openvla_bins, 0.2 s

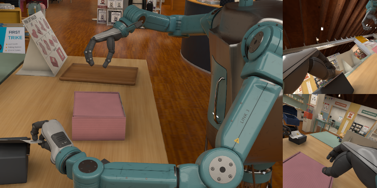R -149 -108 1361, -15 98 -10, -96 -17 -23, 30, tips 15 25 124, 21 69 125, 4 69 125. L -256 113 995, -62 18 76, 31 95 2, 0, tips 15 -39 124, 21 -47 124, 4 -52 125. Base. Camera 1310, 6 -95 -31

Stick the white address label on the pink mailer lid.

128 128 128 128 128 128 80 128 128 128 128 128 128 128 128 128 129 114 124 128 128 128 0 128 128 128 128 128 128 128 128 128 128 128 128
